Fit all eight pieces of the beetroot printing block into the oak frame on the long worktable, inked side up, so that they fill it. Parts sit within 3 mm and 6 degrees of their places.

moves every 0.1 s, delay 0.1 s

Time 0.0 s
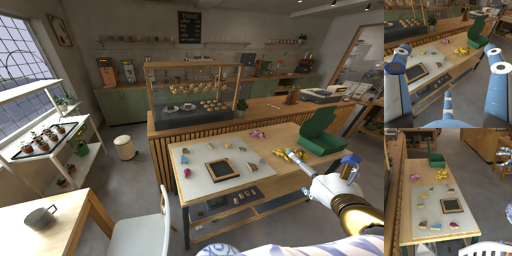C532 R596584318537529588577543454142t500418647i571541647m429541647e495550247

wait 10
B502499501
B508495505
B516489511
B524484516
B531480521
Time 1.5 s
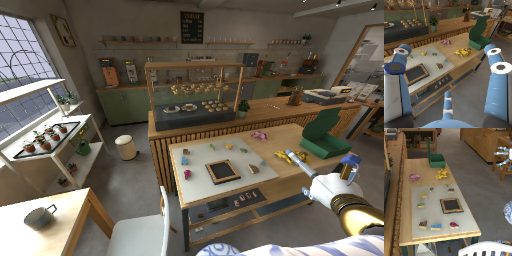C532 R596584319537529588577543454142t500418647i571541647m429541647e494550247

B536477525
B541474528
B546471530
B548470532
B549469533
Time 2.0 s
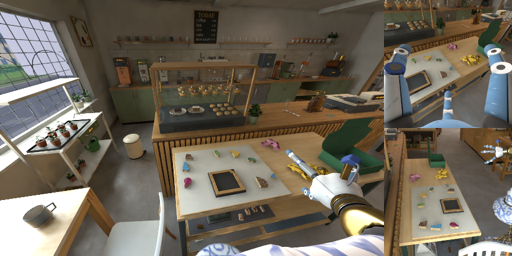C532 R596584318537529588577543454142t500418647i571541647m429541647e493550245

B549469533
B546471531
B543472529
B539475526
B534478522
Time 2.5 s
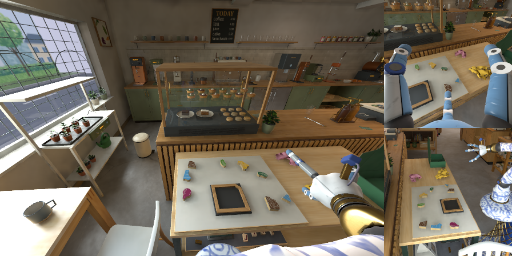C532 R596584318537529588577543454142t500418647i571541647m429541647e493550246

B528482518
B520487513
B511492508
hold
hold
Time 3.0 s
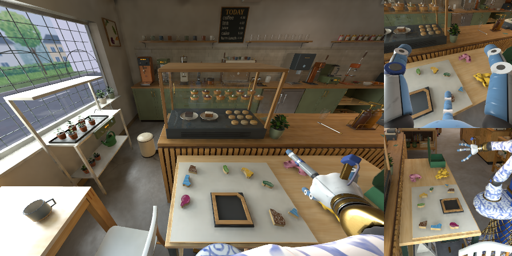C532 R596584318537530588577543453142t500418647i571541647m429541647e494550247

hold
hold
hold
hold
hold
R488507504495499500500t500504500i497498500m503498500
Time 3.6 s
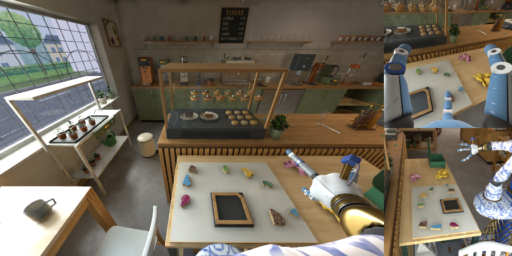C532 R596584318537529588577543454142t500418647i571541647m429541647e495550247

R474515508489497501500t500509500i492495500m508495500
R463521512484496502500t500512500i490494500m510494500
R459526514480495504500t500510500i491495500m509495500e475517507
R457529515478493505500t500507500i491495500m509495500e479515510
R457529515477492506500t500505500i491495500m509495500e486510510
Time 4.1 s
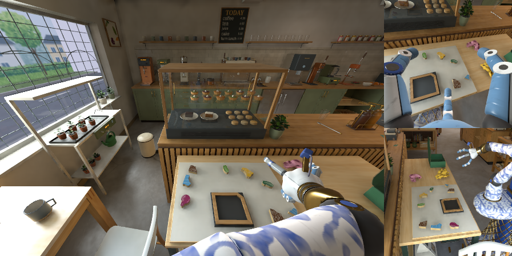C532 R579595324529553580579533449121t500432647i559534647m441534647e484557248

R458530514476492507500t500505500i491495500m509495500e493505510
R458532515476491508500t500506500i491495500m509495500e499500510
R458532515477490508500t500507500i491495500m509495500e505495510
R458533515478490509500t500508500i491495500m509495500e509491511
R458533515480490509500t500508500i490494499m510494499e513488512
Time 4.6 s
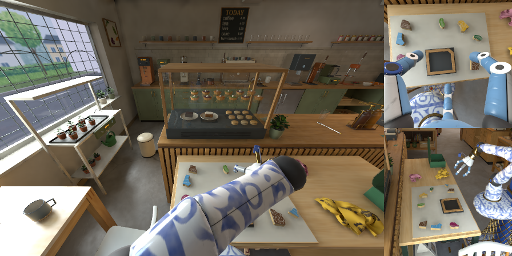C532 R558611330512582555583522449097t500440647i547527647m453527647e480560254

R459534515482490509500t500508500i491495497m509495497e517487514
R459535515484490509500t500508500i496497499m504497499e518487515
R460535515487490508500t500508500i498499498m502499498e517488516
R459536514492491505500t500504498i499500499m501499499e509494511
R459536513498491502500t500507499i489494496m511494496e500500505
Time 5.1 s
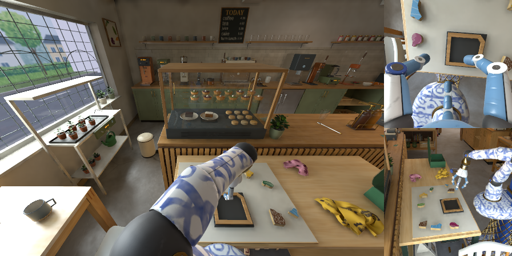C532 R533633338491597523589518459071t500454647i537521645m463521645e487554262

R459537512501492500500t500502499i500500499m500500499e495504503
R460538512502492500500t500506499i496498499m504498499e493506505
R460538513502492500500t500501498i505503501m495503501
R460538513502493499500t500501498
R461539513502493499500
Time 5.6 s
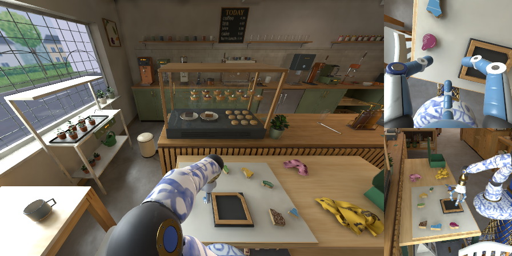C532 R511654345490597521595516472063t500459644i533520643m467519643e484557266

R462538512502493500500
R467533510502494500500
R472528509502495500500
R477523507502495501500
R483517506502496501500
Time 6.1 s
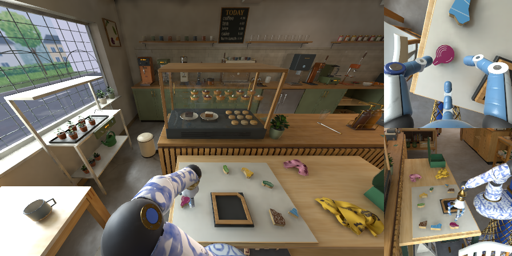C532 R494672350490597521597514482067t500459644i536521644m464521644e475567273

R491508504
hold
hold
hold
hold
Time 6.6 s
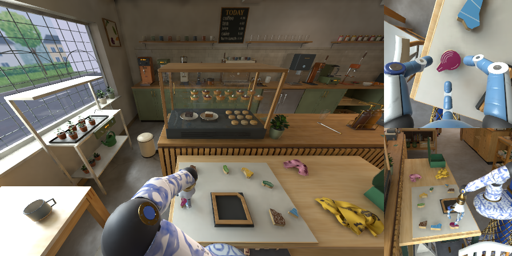C532 R490676352489597523598515485067t500459644i536521644m464521644e473570275

hold
hold
R500499500
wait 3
R501506503494496496500
R501513506488493493500
R501516508485492492500
